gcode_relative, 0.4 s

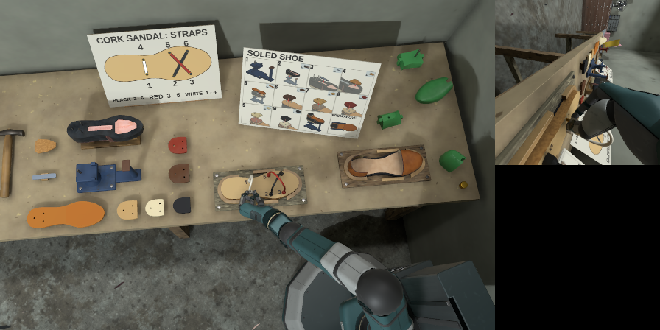R 268 -525 55, -26 -75 -61, 94 -34 2, 0, tips 16 36 124, 16 57 126, 7 46 63. Base. Camera 394 -233 1482, -10 -26 -96, -93 36 0

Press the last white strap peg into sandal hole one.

G91 G1 X-0.3 Y0.3 Z-3.8 A-1.2 B-2.8 C-1.5 S0.0
